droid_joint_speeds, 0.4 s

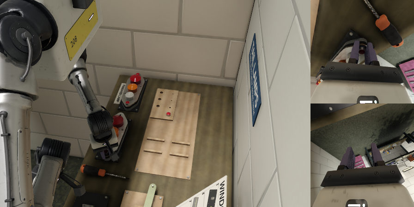R joints 28 53 -122 132 -156 87 103, -3 -282 186, -29 -31 -90, 7 -95 31, 44. L joints -26 5 -48 95 -17 -74 -9, 82 1 50, 1 0 -100, -86 -51 -1, 18. Torso joints 692. Camera 423 -656 1010, -15 70 -70, 98 20 -1

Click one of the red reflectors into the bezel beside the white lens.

[0.00, 0.00, 0.00, 0.00, 0.00, 0.00, 0.00, 0.53, 0.02, -0.01, 0.00, -0.08, 0.00, 0.06, 0.01, 1.00, -0.001]
